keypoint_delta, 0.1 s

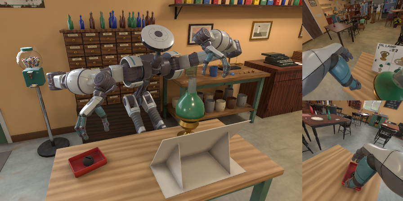R -268 489 737, 21 94 -27, -78 0 -62, 84, tips 21 5 154, 30 110 155, 5 110 154. L 372 300 1066, -17 93 -34, -89 1 46, 97, tips 21 1 153, 30 -116 155, 6 -117 154. Camera 676, 0 41 91, 100 1 0

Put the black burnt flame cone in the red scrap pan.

done
